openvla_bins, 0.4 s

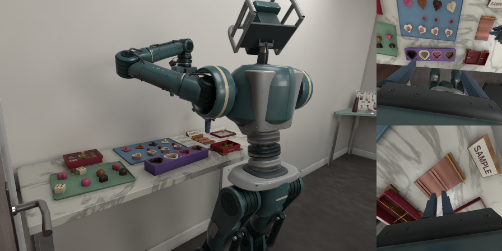R 117 33 1419, -3 97 25, -26 -25 93, 13. L -22 -150 1085, -3 97 25, 86 -10 50, 110. Base. Camera 1331, 3 -97 -25

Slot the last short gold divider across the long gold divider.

105 125 156 129 73 113 30 128 128 128 128 128 128 255 128 128 128
